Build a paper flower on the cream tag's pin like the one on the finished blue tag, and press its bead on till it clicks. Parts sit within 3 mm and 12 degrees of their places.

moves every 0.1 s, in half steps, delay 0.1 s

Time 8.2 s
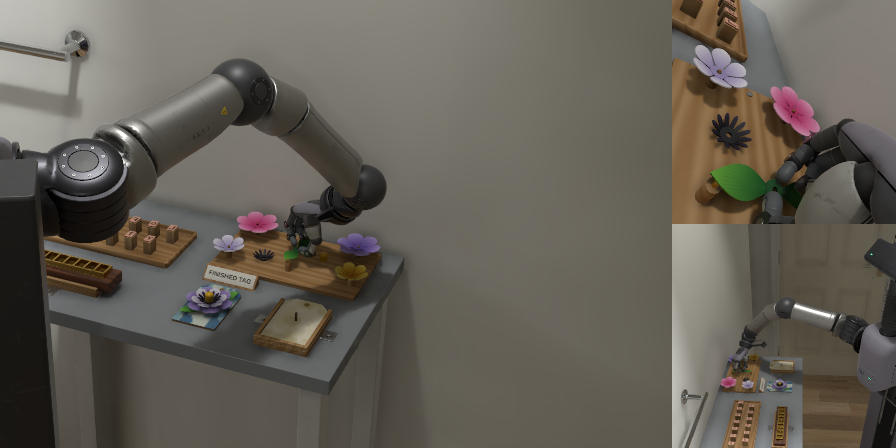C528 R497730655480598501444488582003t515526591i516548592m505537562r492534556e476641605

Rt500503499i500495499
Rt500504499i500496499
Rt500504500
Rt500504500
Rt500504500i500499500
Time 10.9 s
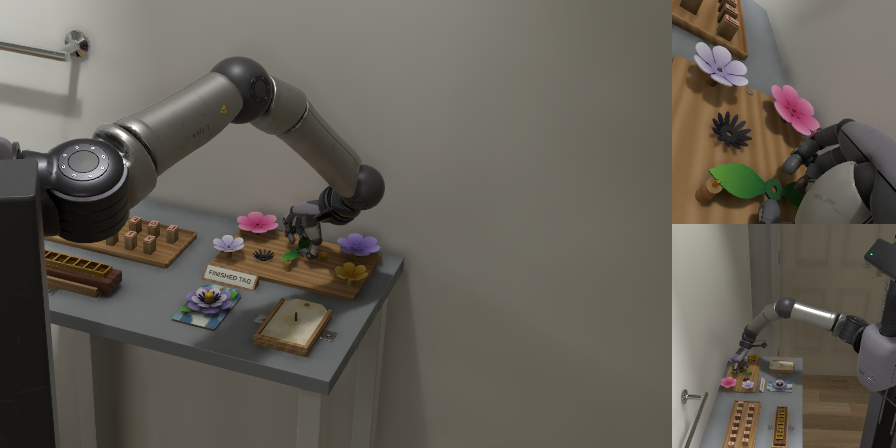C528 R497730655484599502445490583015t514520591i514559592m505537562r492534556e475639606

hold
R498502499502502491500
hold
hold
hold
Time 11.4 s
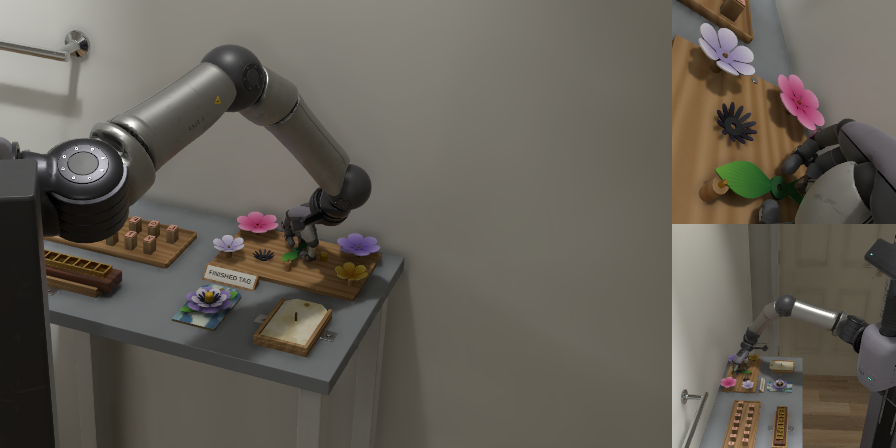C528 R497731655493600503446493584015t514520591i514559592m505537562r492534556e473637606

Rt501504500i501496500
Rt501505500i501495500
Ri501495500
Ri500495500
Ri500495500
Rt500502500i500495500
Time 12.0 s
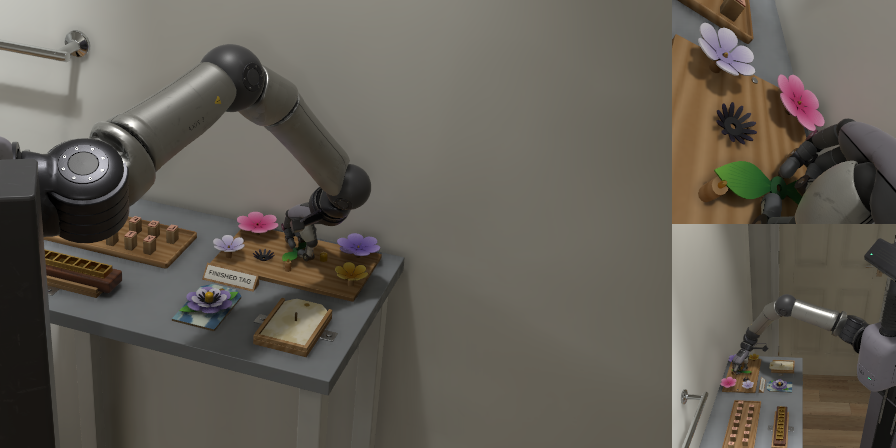C528 R497731655493600503446493584007t515525591i515553592m505537562r492534556e473636606

Rt500502500i501495500
Rt500499499i500499499
Rt500501498i500497498m500500499r500500499
Rt500503498i500497498m500500497r500500497
Ri501496499
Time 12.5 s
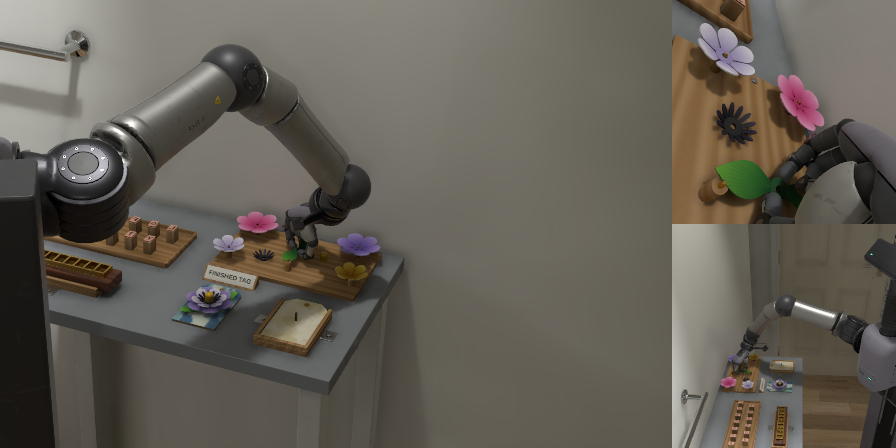C528 R497731655493600503446493584005t515525590i515549591m505537561r492534555e473636606

Rt500503499m500500497
Rt500502501i500498501m500500503r500500502
Rt500503501i500497501
Rt500504502i500497501
Rt500504501
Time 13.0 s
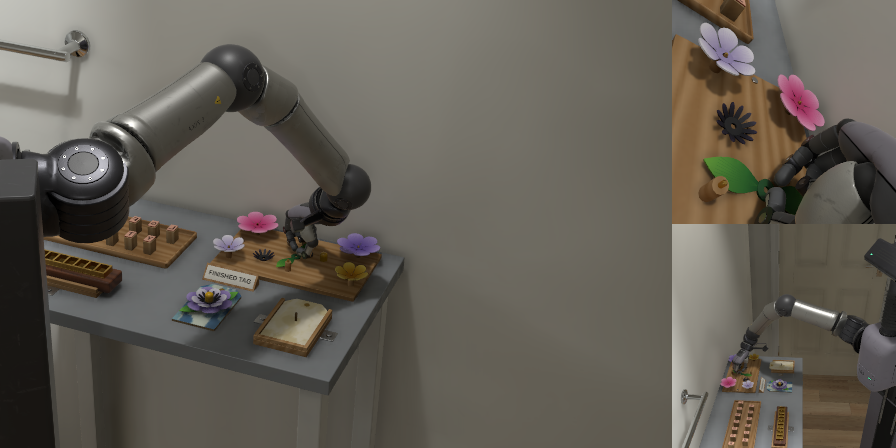C528 R497731655493600503446493584000t515530590i516544592m506536562r492534555e473636606

Rt500504501i500498500
Rt500505500
Rt500497500i499506500
R498498499499506498500t500488499i499514499
R497498497498512494500t499486500i498515499
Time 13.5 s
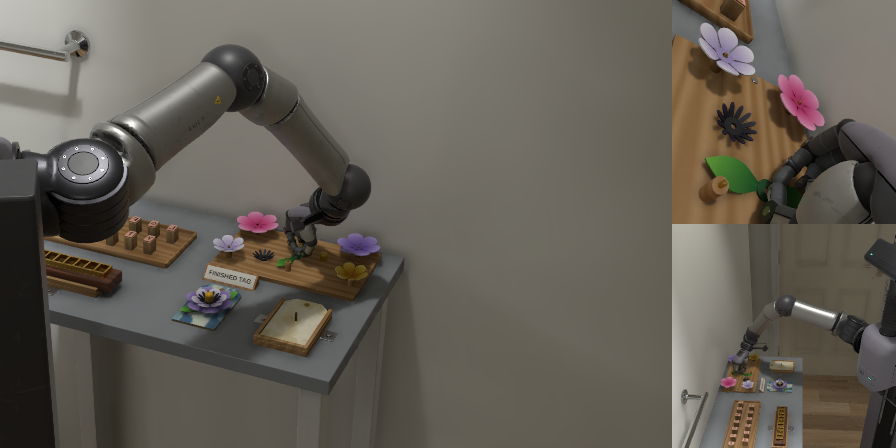C528 R497731655493600503447493584000t515530591i515548592m506537562r492534555e473636606

R497498497496518493500
R496496495495522491500t500495500
R495496497495522491500
R497498497495520491500
hold
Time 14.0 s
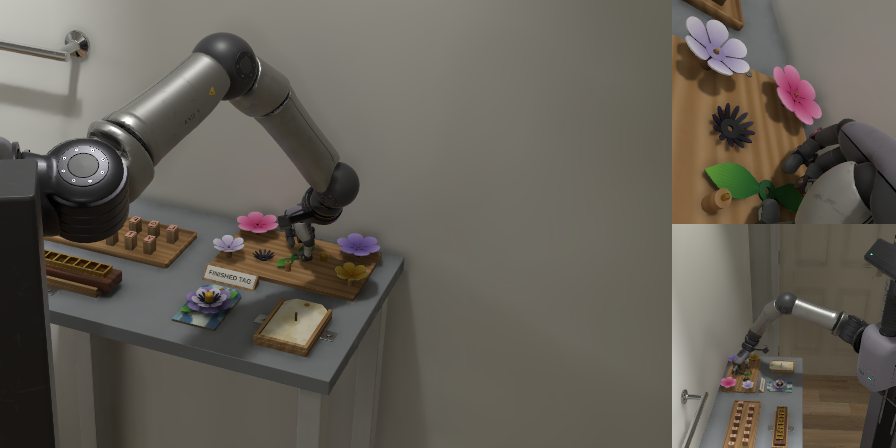C528 R497731655499600501459499591015t514520591i514559591m506537562r492534555e470632607

R498498499
hold
hold
R498502499500502500500
R498506501
R498510501
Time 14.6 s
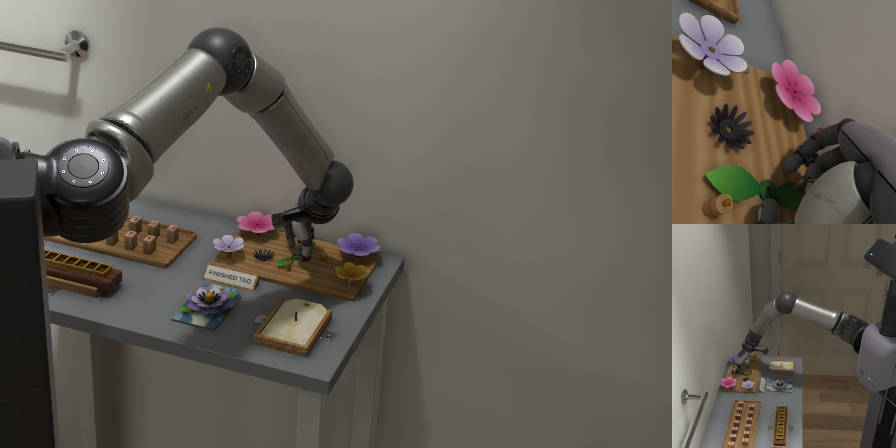C528 R497731655500600500461500592016t514520591i514559591m506537562r492534555e469631607

R500510500
hold
R499502498
hold
hold
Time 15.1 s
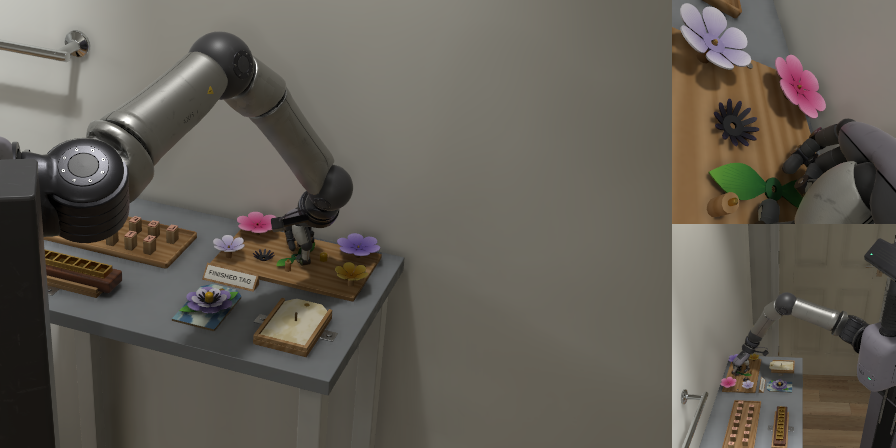C528 R497733655500600500462500592016t514520591i514559591m506537562r492534555e469633608

Rt500505500i500495500
R497500497
hold
Ri500495500
R499500498t500501500i500495500
Rt500501500
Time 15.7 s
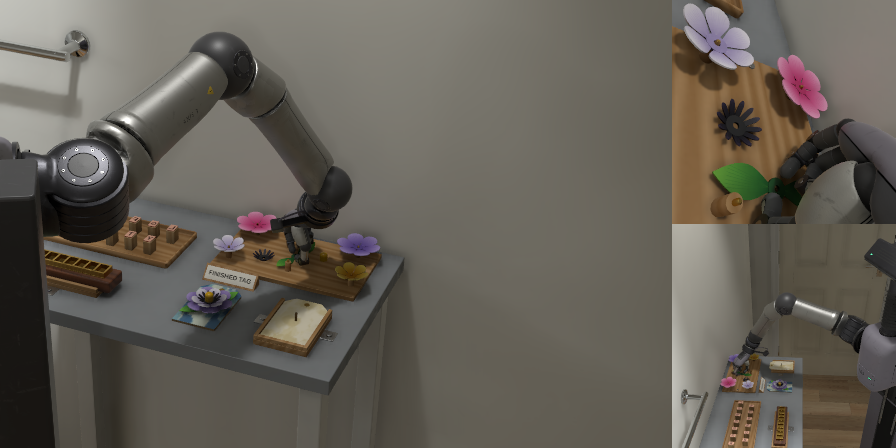C528 R497734654500600500462500592007t514525591i515552592m506537562r492534555e469633608

Rt500502500i500495500
Rt500503500i500495501
Rt500503500
Rt500501499i500499499
R500500500t501503497i501497497m500500497r500500498
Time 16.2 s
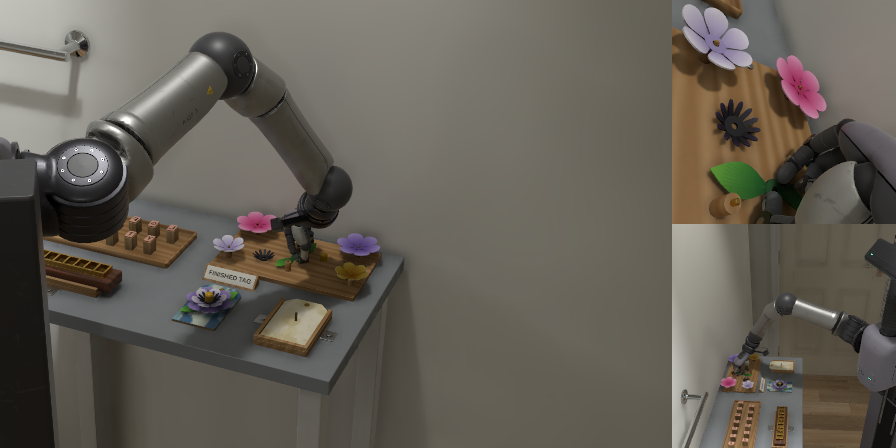C528 R497733655500600500462500592004t514526591i515549593m506537562r492534555e469633608

R502500501
R508496506t500505498i501495498r500500497
R513496511m500500497
R515486510r500500498
R510470507m500500497r500500498
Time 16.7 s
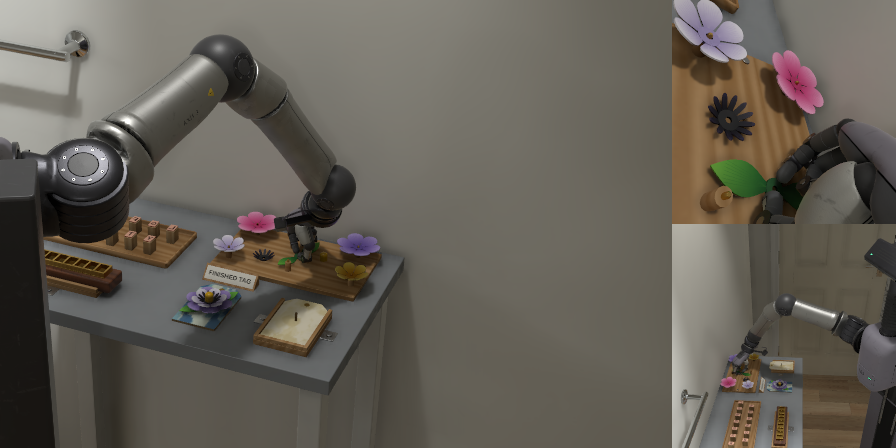C528 R499733656500600500462500592004t515526591i515549592m506537558r492534552e470634608

R505458496500502500500
R498454480500506500500m500500497r500500498
R498464455500510500500
R498474426500512500500e508444471
R499486401500514500500m500501499r500501499e516444462
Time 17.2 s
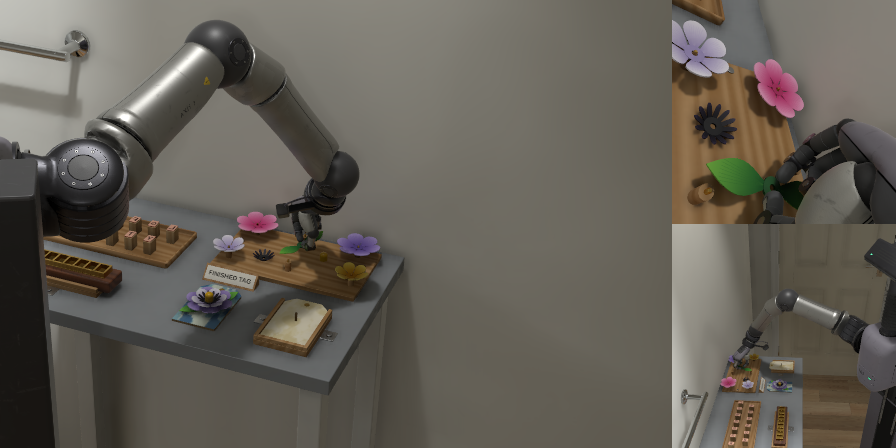C528 R499726651500600500466500594004t514526591i515549592m506537555r492534550e469626605

R499492384500516500500e521448457
R497496376500516500500e522456459
R496498374498516501500e520462461
R497498376498516501500
R497500378498516501500
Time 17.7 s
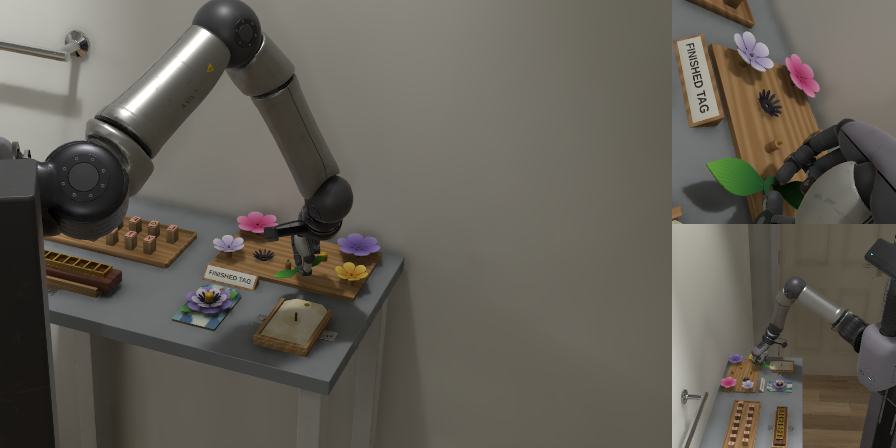C528 R499725626500600500477500597004t514526591i515549592m506538554r492535549e473617597

R498500388500518500500
R496500404500518500500
R498498426500516500500
R498498447498514501500
R497498468498510501500
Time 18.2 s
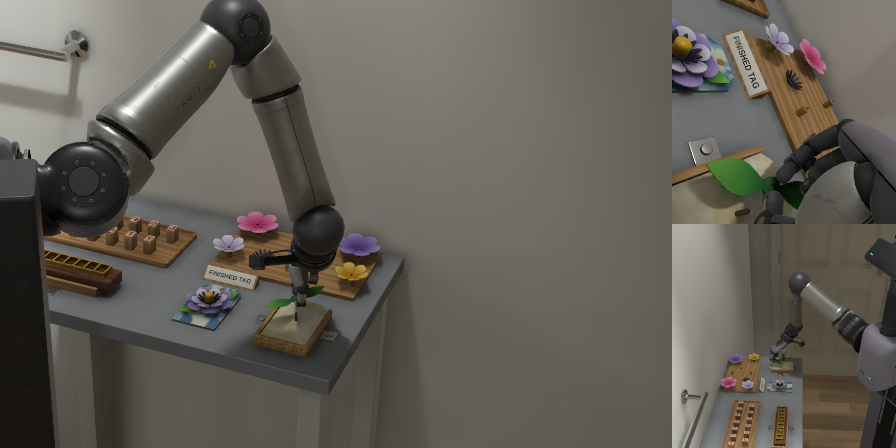C528 R499725608500600500488500599004t514526591i515549592m506538554r492535549e476614593

R497500482
hold
hold
hold
hold
R500502500500494500500
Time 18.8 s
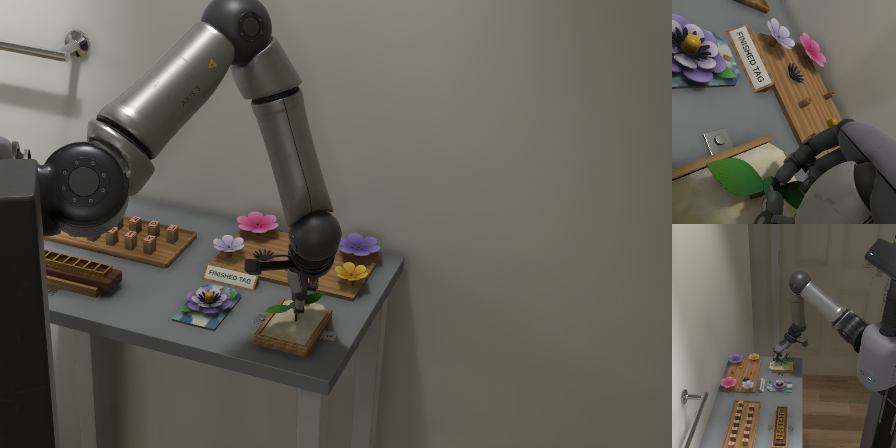C528 R499725605500600500491500600004t514526591i515549592m506538554r492535549e476614592

R502506499500488500500
R504510499500488500500
R502512499
R500512500
R498510501
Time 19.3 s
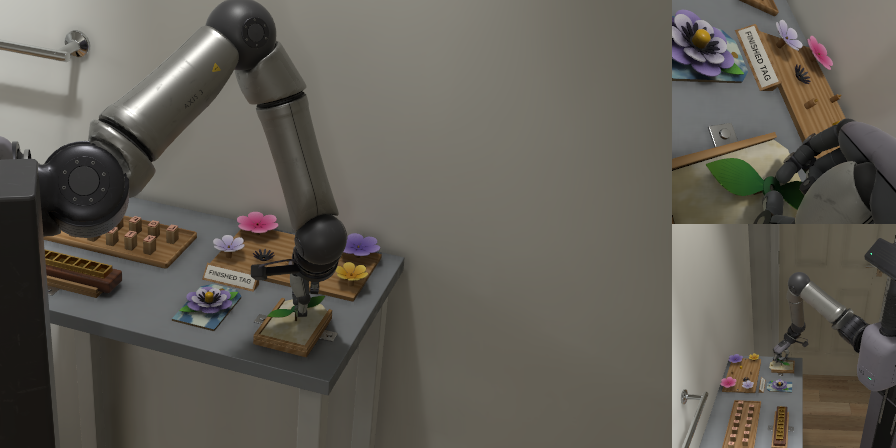C528 R500727605500600499485500599004t514526591i515549592m506538554r492535549e477616593

R498510501
R498510501
R498512501
R498512499
R498510499
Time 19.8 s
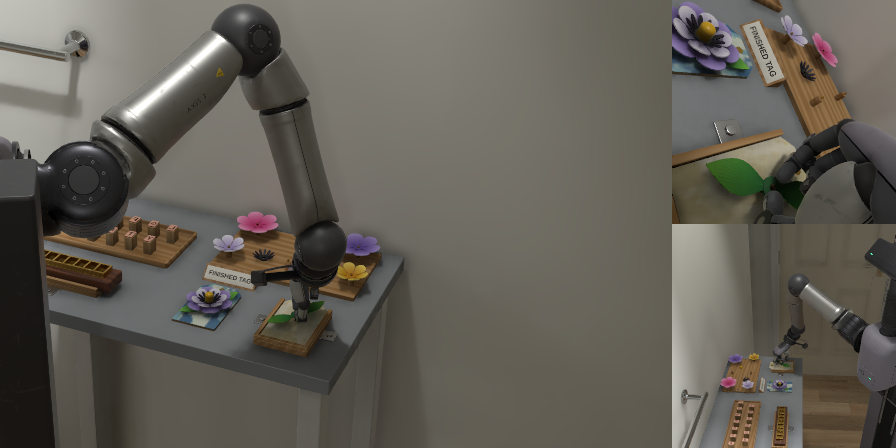C528 R500730606500600499485500599004t514526591i515549592m506538554r492535549e479618593

R498510499
hold
R500504500
Rt501504499i501495497r500501499
hold
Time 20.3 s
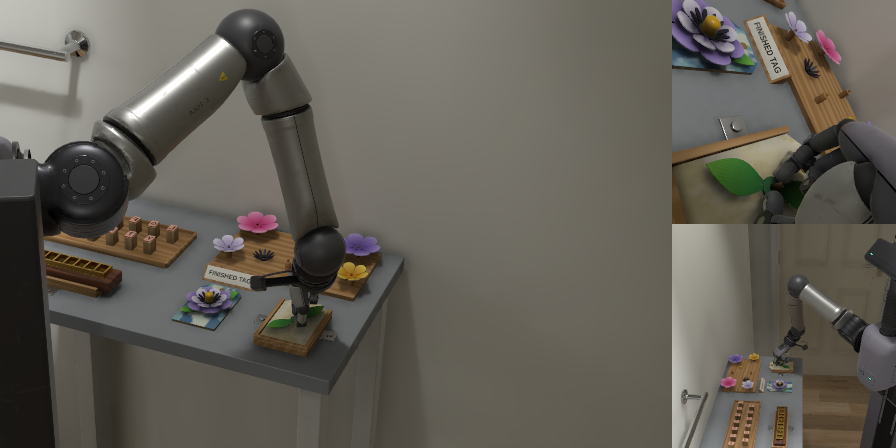C528 R500731605500600499485500599004t514526591i515549592m506538554r492535549e480619593

hold
R498496499t500503499i500497499
R498494499t500501499i500500501
R498492499t500499499i500502500r500499501
R498492501t500497500i500503500
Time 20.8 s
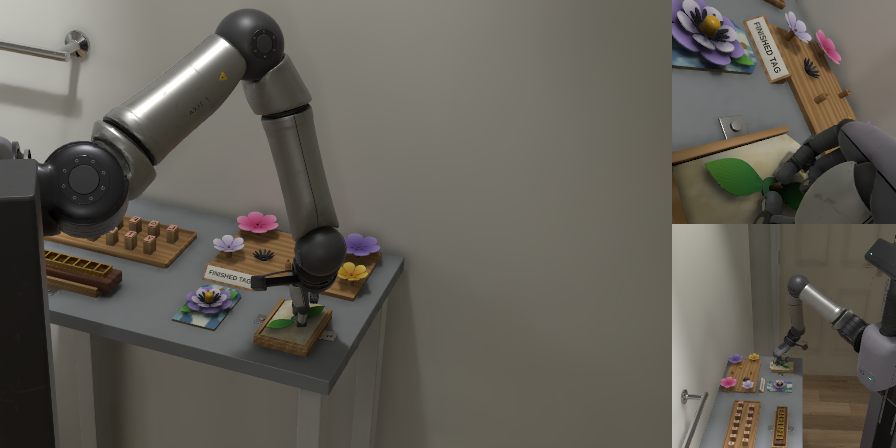C528 R500731605500600499485500599005t515526591i515549592m506538554r492536548e480619593

R498488501t500496500i500505500
R498482501t500494500i499509500m500499503r500499503
R498476501t500497500m500500505r500499504
R498470499r500499505
R498470501m500500505r500500504
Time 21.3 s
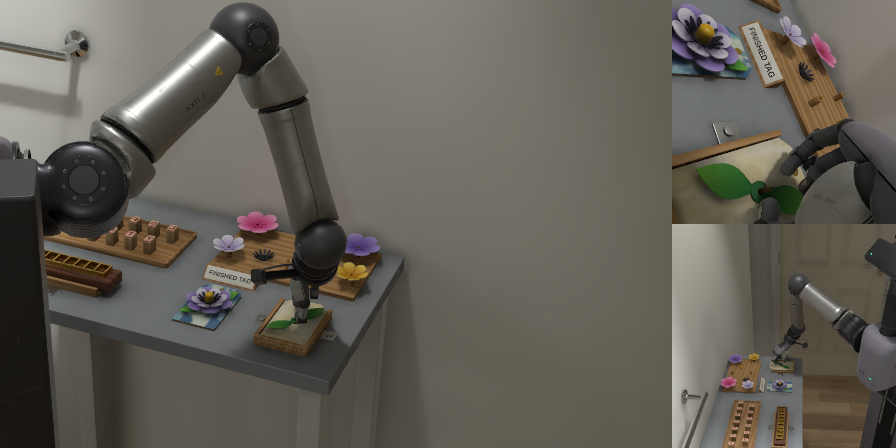C528 R500727605500600499485501599015t515520591i515558592m506537558r492534553e477617593

R498472499
R498482501m500499503
Rr500500501
hold
hold
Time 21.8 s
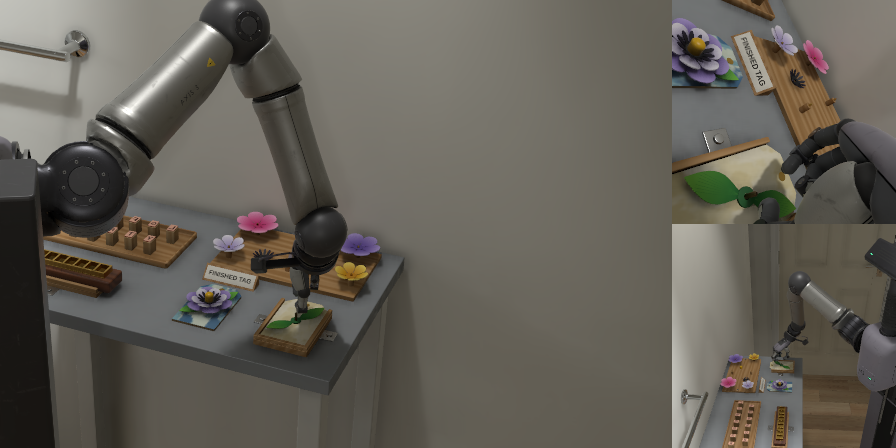C528 R500724606500600499485500599014t514520591i515558592m506536562r492534555e475614593

hold
Rt500498503i499503504
Rt500490510i498512511
Rt501478513i498524512
Rt500475510i499524508
Rt499479504i500518502
Rt498489499i501508499
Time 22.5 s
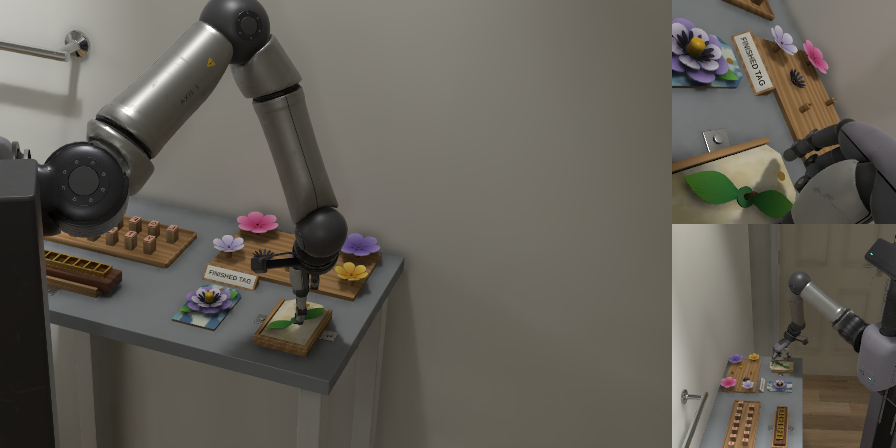C528 R500724606500600499485500599050t515498605i512584605m506536562r492534555e475614593

Rt498495498
hold
hold
Rt500499500
R500496500500502500500t500506502i500496501
R503494512500516500500t500513503i500493502e498492494
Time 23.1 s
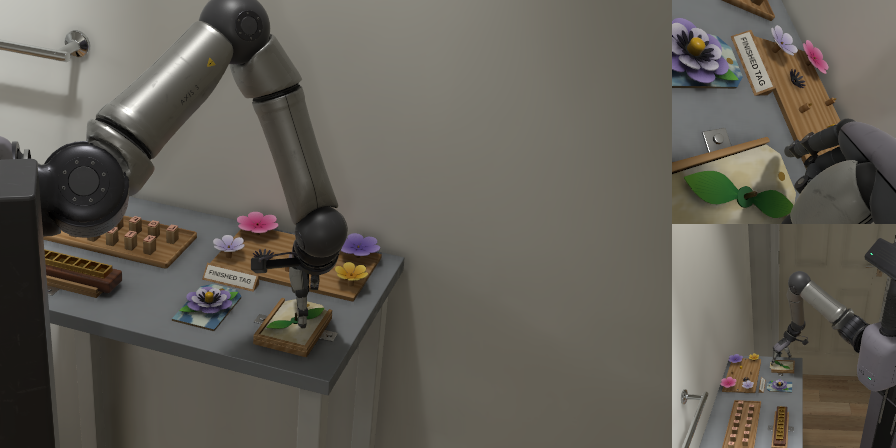C528 R500724606500600499485500599058t513490603i513586605m506536562r492534555e475614593

R509492526500532500500t500506501i500498500e492486494
R518488549502550499500t500513502i500493501m500500499r500500499
R527486565499562498500t501523500i501480501m500500497r500500497
R533488582499568498500t500497499i500504498m500500501r500499500
R538490593499570498500t500502500i499503500m499500500r500500501
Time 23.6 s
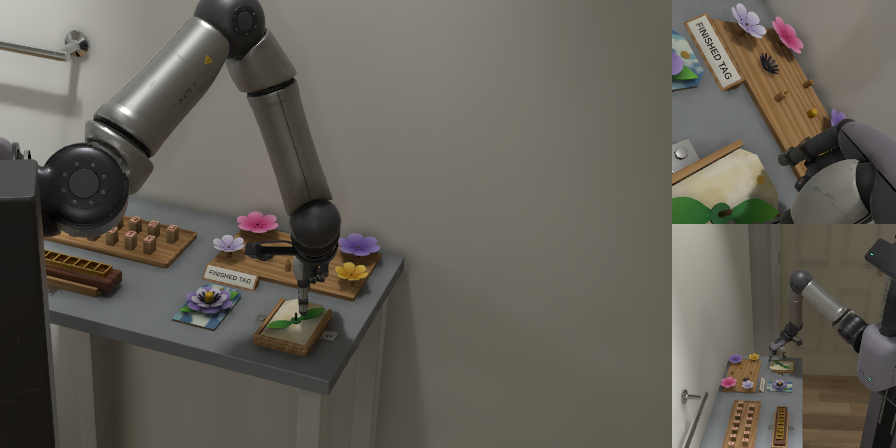C528 R503723612500600500509500600035t513506606i513571608m506536561r492534554e473612593

R540492599502572499500t500485499i499517497m500500502
R542494600502572499500t500491499m500500501
R541496601502572499500
R541498603502572499500
R541498603502572499500
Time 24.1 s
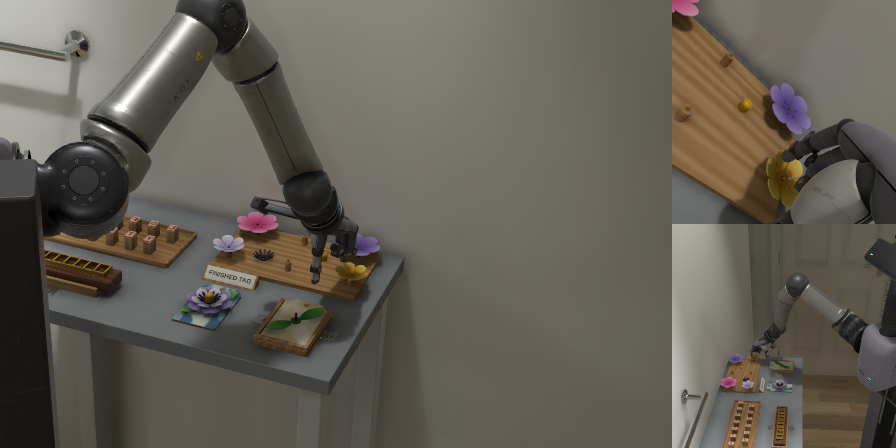C528 R513721634500600500560501580049t513497605i513581606m505536562r492534555e465614601

R541498601501572498500i500501500
R536498592499572498500
R529498581500570500500
R522500563502564499500
R515500546502554499500
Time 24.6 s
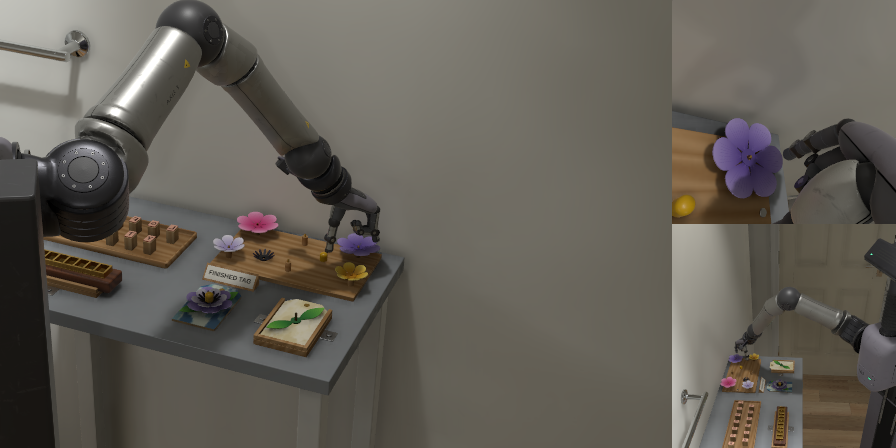C528 R521721653500600500592500540050t513496605i513582605m505536563r492534555e457626611

R507498525502536499500
hold
R501496502
R501498498499502498500
hold
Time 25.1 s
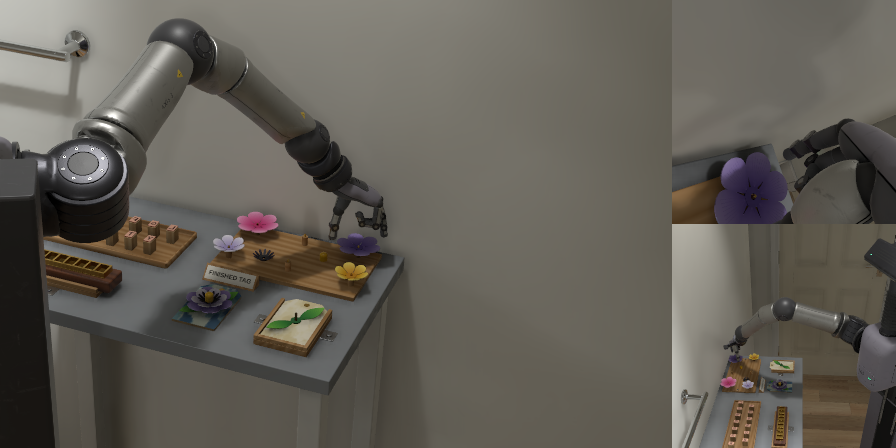C528 R522722658500600501598500521050t513496605i513582605m505536563r492534555e455631613

hold
hold
R498504499
R499512496
R499518498
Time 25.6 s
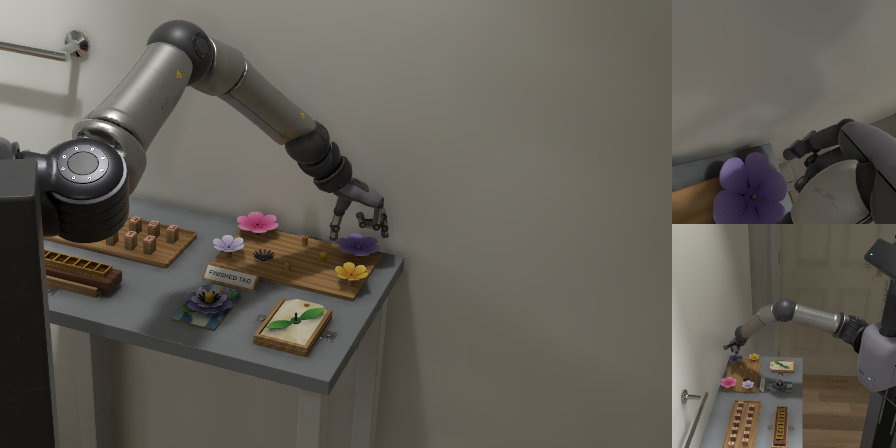C528 R522723658500600500598500520050t513496605i513582605m505536563r492534555e455632614

R499520496
R498520499
R498518499
R498514499
hold
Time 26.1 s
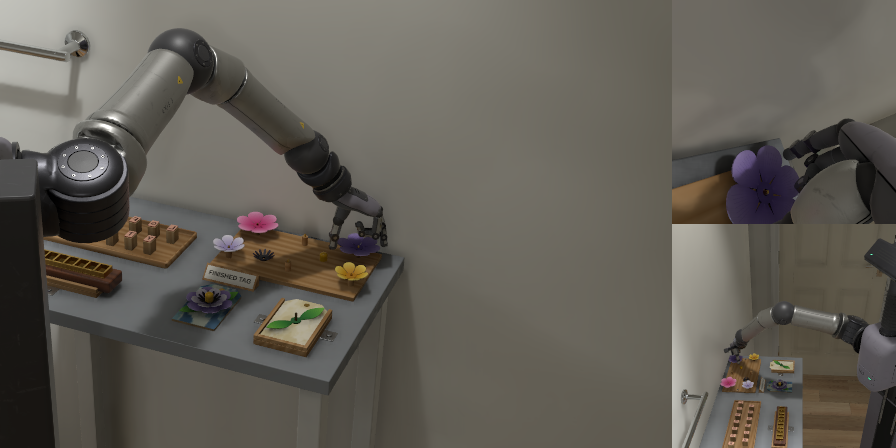C528 R522727658500600500598500520050t513496605i513582605m505536563r492534555e455635614

hold
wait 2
Rt500508500i500492500
Rt500512500i500488500
Rt500511500
Rt499500500i500501500
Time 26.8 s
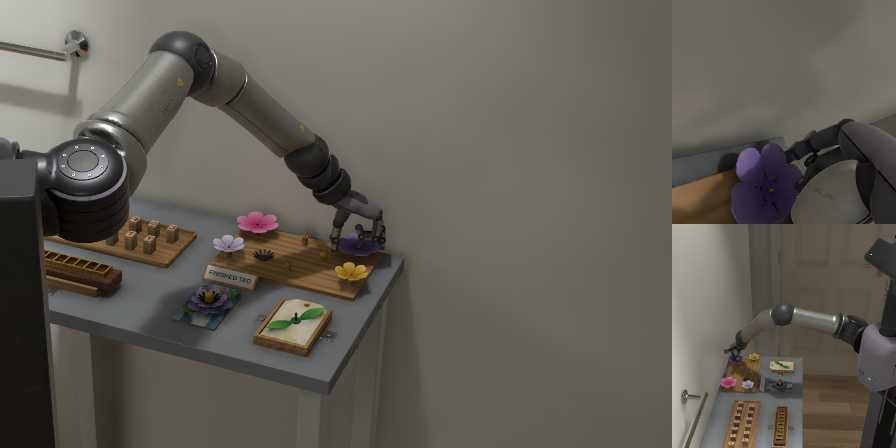C528 R522727658500600500598500520038t513504605i513574606m505536563r492534555e455636615

Rt500502500i500498500m500500498r500500499
Rt500503500i500497500m500500497r500500497
Rt501505500i501495500
Rt500506500i500494500m500500497
Rm500500497r500500498
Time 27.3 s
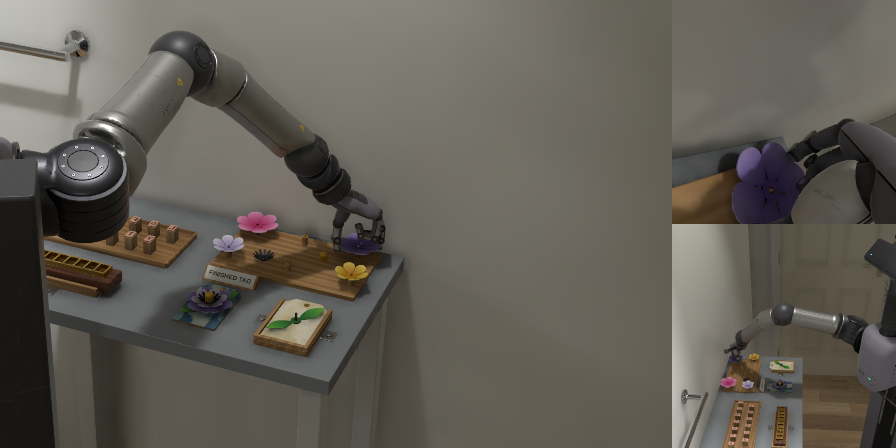C528 R522727658500600500598500520037t513505605i513573605m505536560r492534553e455636615

Rr500500498
Rm500500498r500500498
Rm500501498r500501498
R499496498
R499490498
R499482498
R498472499
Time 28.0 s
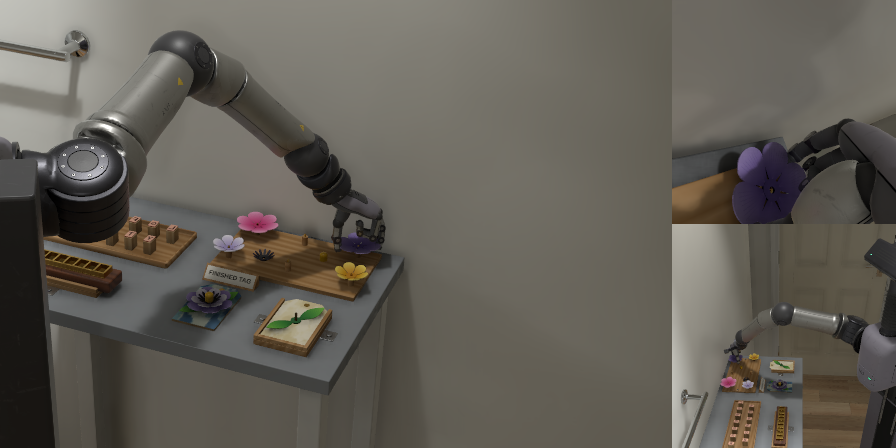C528 R522727658500600500598500520037t513506605i512573605m505537556r492535550e455635614

R497468497
R490474480500490500500
R483482461500478500500
R472490437500466500500
R463494419500458500500
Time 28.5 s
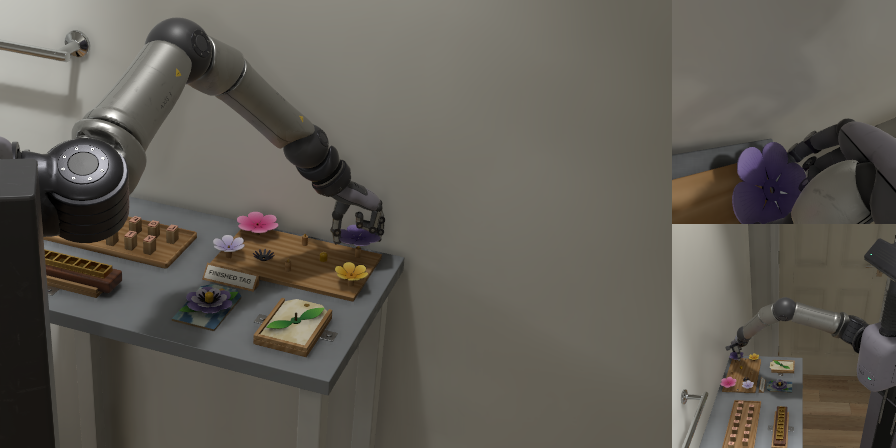C528 R521722655500600500597500525037t513506605i512573605m505537556r492535550e454630613

R457498404500452500500
R453498397498450501500
R450498394499450502500e505454474
R449498392499450502500e508462475
R449498392501450502500e511472478
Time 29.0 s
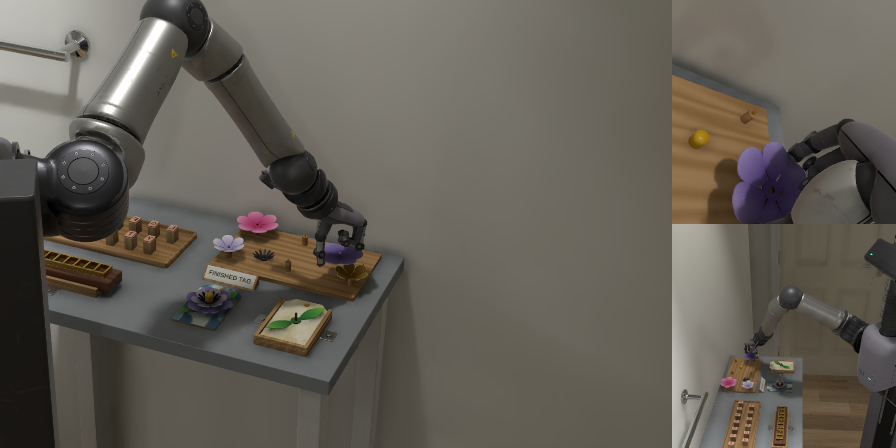C528 R513722635501600500582500558037t513506605i512573605m505537556r492535550e454616607

R449500392501452502500e517480481
R452502395500452500500e525490485
R454506401500452500500e530500489
R459510412500450500500e536512494
R465514427501452502500
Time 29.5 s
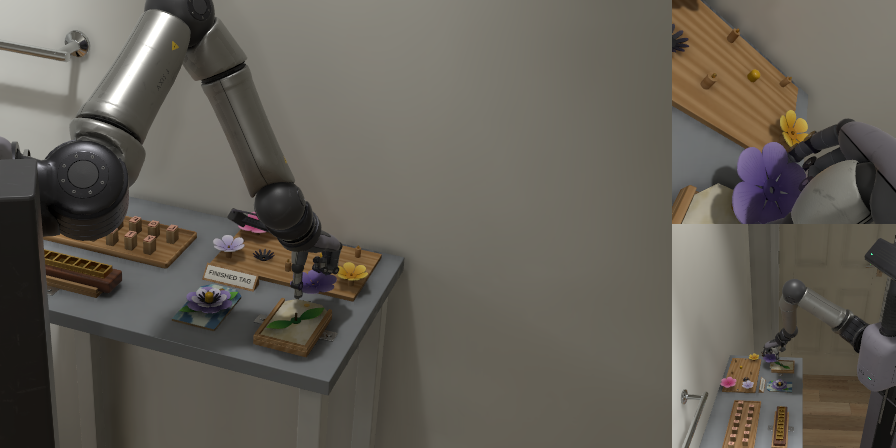C528 R503723613501600500557500582037t513506605i512573605m505537556r492535550e458615604

R475514449501454502500
R483512467501462502500
R491508482500474500500
hold
R497500497
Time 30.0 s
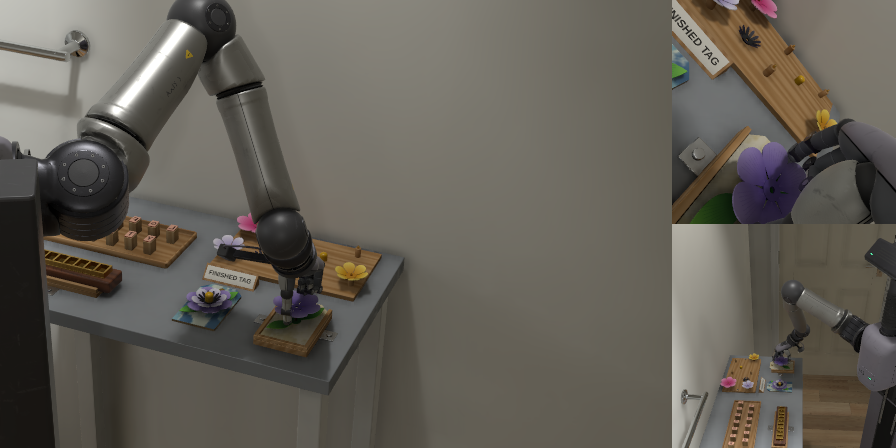C528 R499725605500600500532500595037t513506605i512573605m505537556r492535550e464618604

hold
hold
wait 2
R498502501
R498504499
R499508498
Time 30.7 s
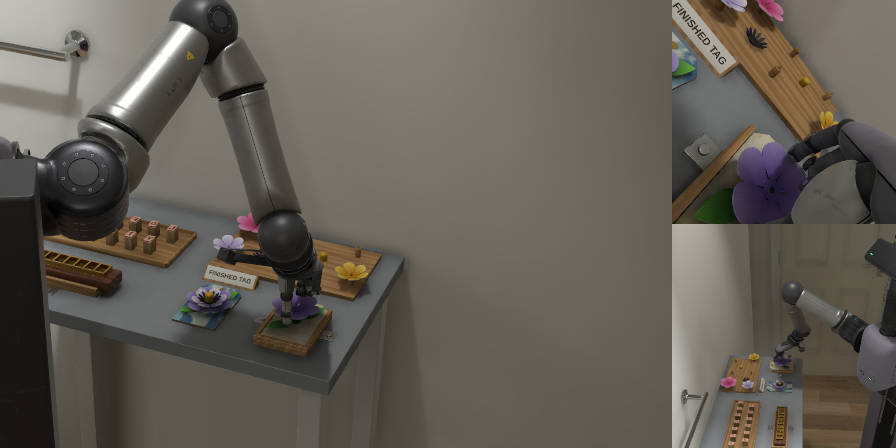C528 R499726604500600500531500595037t513506605i512573605m505537556r492535550e464619604

R499508498
R498510501
R498510501
R498508501
hold
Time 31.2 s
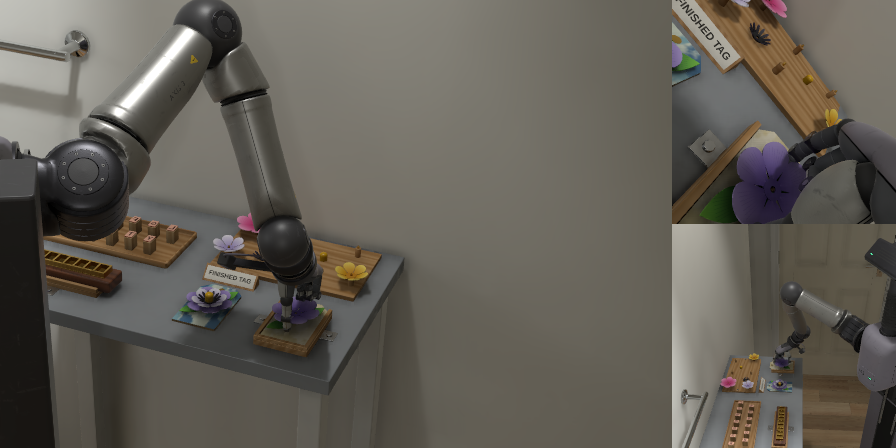C528 R499728604500600500531500595037t512506605i512573605m505537556r492535550e465620604

R498502499
hold
hold
hold
R498496499t500502500i500497500
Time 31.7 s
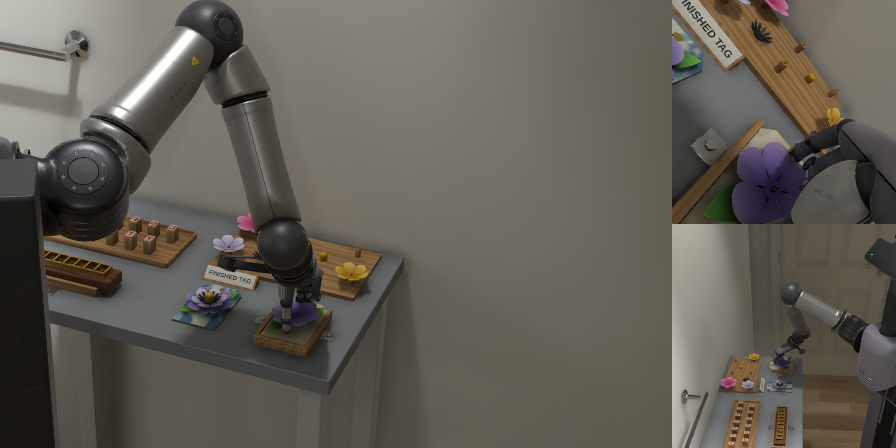C528 R499728604500600500531500595037t512506605i512573605m505537556r492535550e466621604

R498494499t501500500i500499500
R498490499t500498500i500502500
R500488500t500497500i500503500
R500482500t500496500i500504500
R500476500t500496500
R498470499i500503500m500500502r500500501
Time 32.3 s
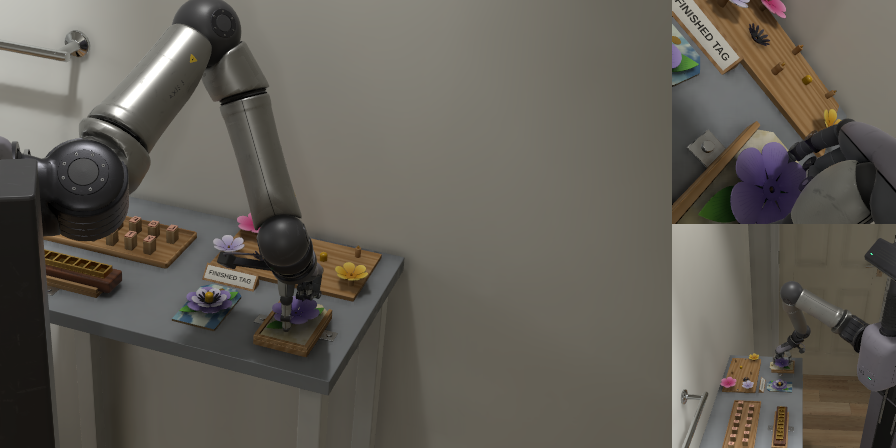C528 R499726604500600500532500595042t512502605i512577605m505537556r492535550e464619604

R498470499m500499504r500499503
R498478499m500500505r500499504
Rm500500504r500499504
Ri501500500m500500503r500500503
hold
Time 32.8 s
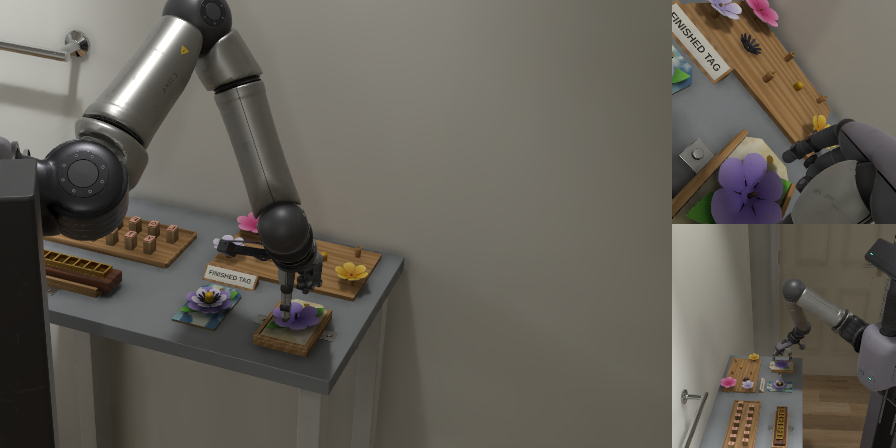C528 R499722604500600500531500595046t513500604i512579605m505537560r492534553e462616603

hold
Rt500499500
Rt500497500i500503500
Rt500494500i500507500
Rt500492499i500509499
Rt500493499
Rt500495499i500503499
hold
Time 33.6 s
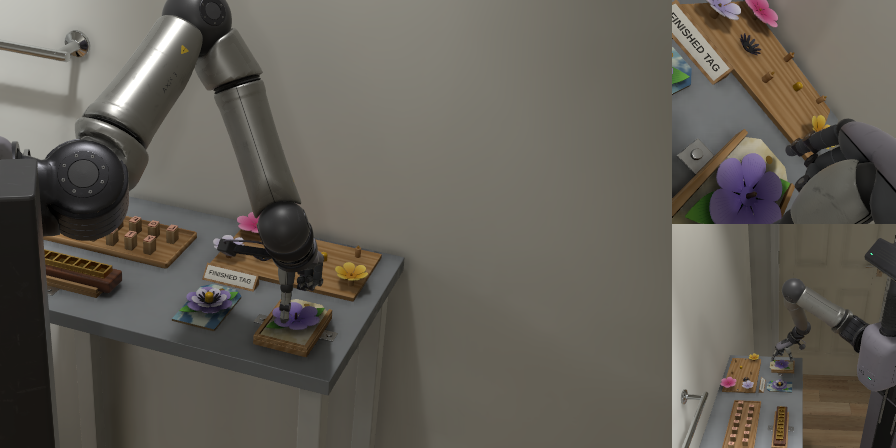C528 R499722604500600500531500595060t512490603i513588604m505537562r492534555e462616603

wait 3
R489498513t500507501i500493500
R479496531t500511498i500488494
R463496554t500513493i500487491
R451496572t500511490i500496494
R442498589t500504494i500497494
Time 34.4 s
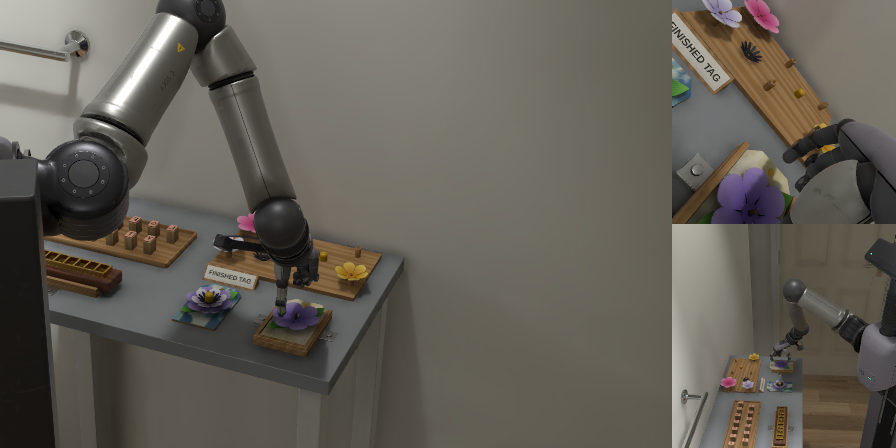C528 R496722608500600500531500595043t513500602i513575600m505537562r492534555e459615604

R435498601t500504497i500498499
R430498607t500510500i501488497m500500499r500500499
R426500608t500502499i500498500m500500501r500500501
R427500610t501508499i501492499m500500499r500500499
R428502607t501513497i501489497m500500497r500500498e435508512
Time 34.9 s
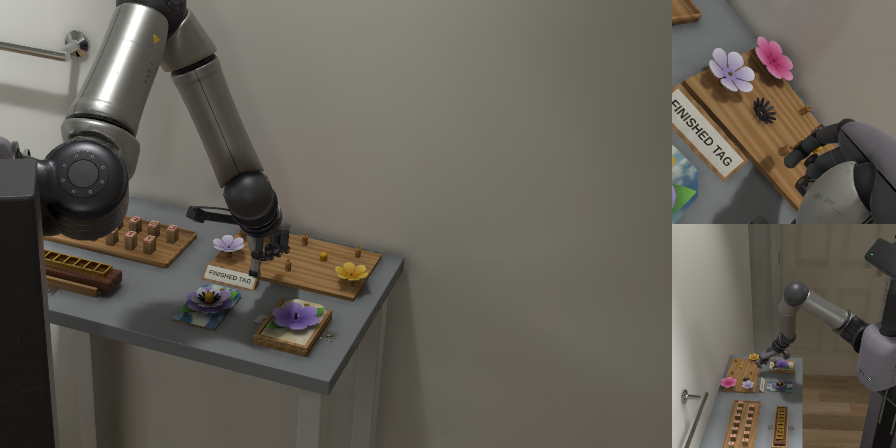C528 R482722631500600500531500595029t513510596i513567595m505537562r492534555e443612606

R434502599t501514497i501487496m500500497
R441502587t499495499i499506499m500500501r500500501
R452502567t499487499i498514501m500500503
R466500549t499486500
R479500529
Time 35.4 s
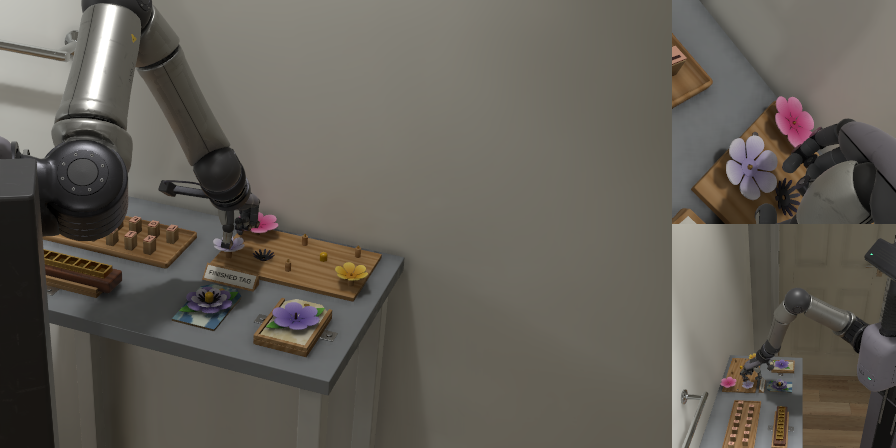C528 R470723649500600500532500595028t513512593i513568594m505537562r492534555e434614608

Ri500502500
hold
hold
hold
R499506498
R501514498
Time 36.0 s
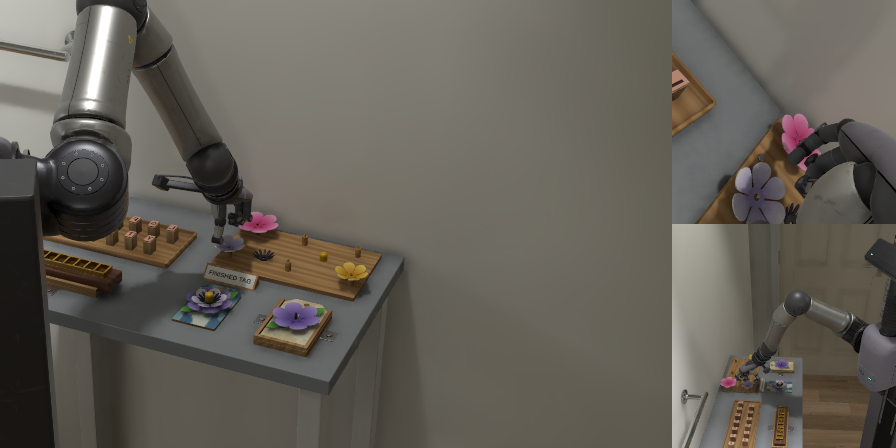C528 R468723652500600500531500595034t512507593i512572594m505537562r492534555e434615609

R501520498
R499522498
R499522498
R499518498
R499512498
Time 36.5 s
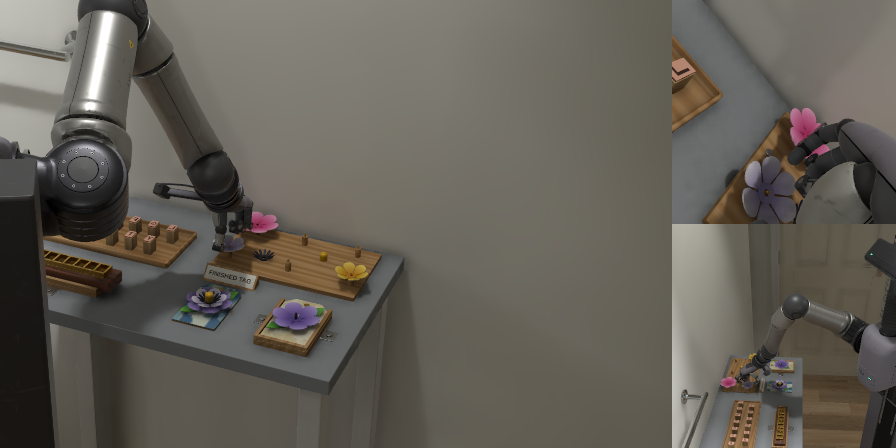C528 R469727652500600500531500595034t512507593i512572594m505537562r492534555e433618610

hold
hold
hold
Rt501503498i501496497
Rt502513497i502489497
Ri501489498
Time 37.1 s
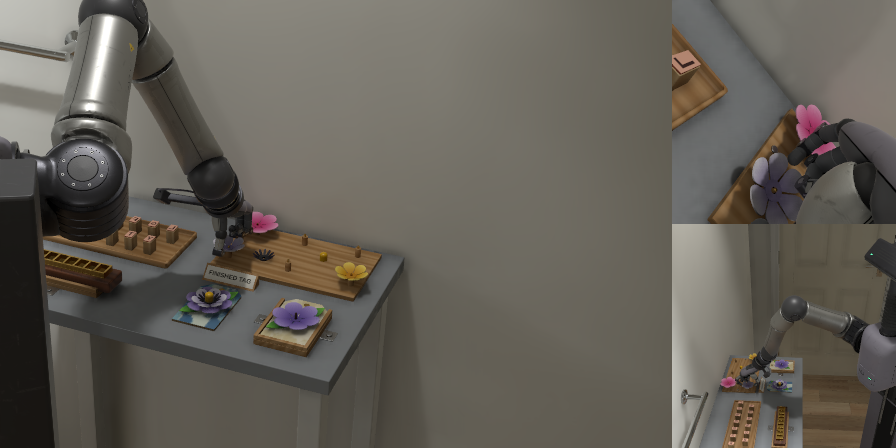C528 R469728652500600500531500595029t513511592i513567592m505537562r492534555e433620611

Rt500504499i500500499
Ri500498499m500500498r500500498
Rt499502499m500500497
Rt500502499r500500498
Rm500500497r500500498
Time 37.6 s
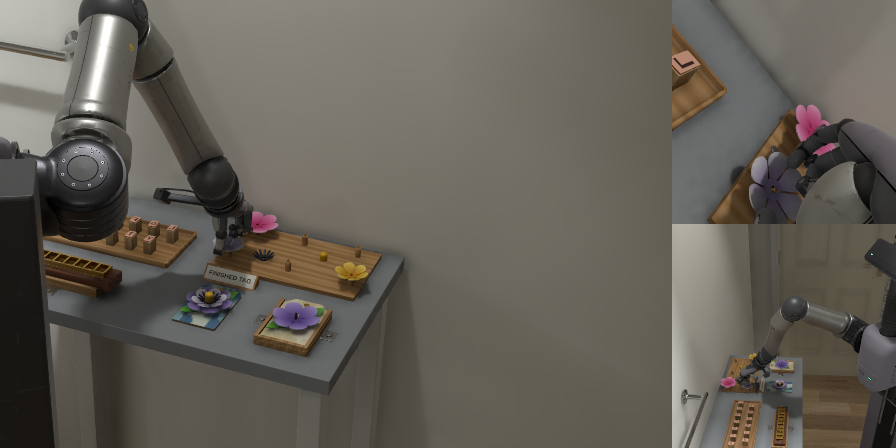C528 R469728652500600500531500595024t513514591i513565591m505537560r492534554e433620611

hold
hold
R498492499
R498484499
R498474501
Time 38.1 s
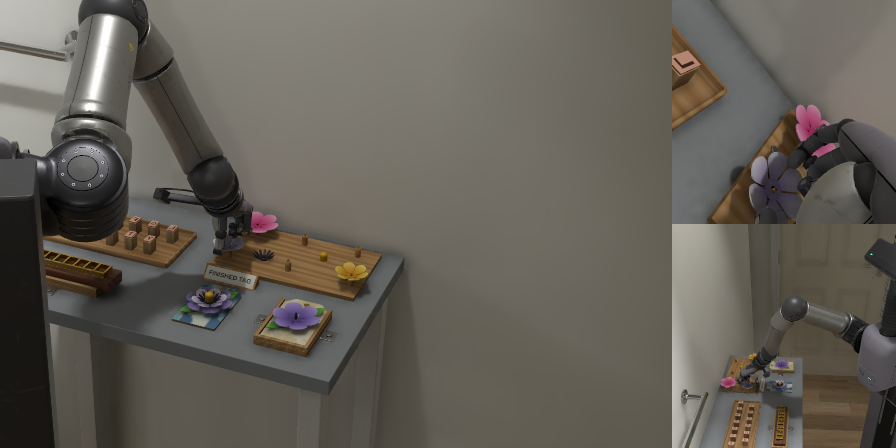C528 R469728652500600500531500595024t513514590i513565591m506537558r492534552e433619611

R501468496
R511474480500494500500
R524484458500486500500
R540492435500480500500e545488491
R553496415500474500500
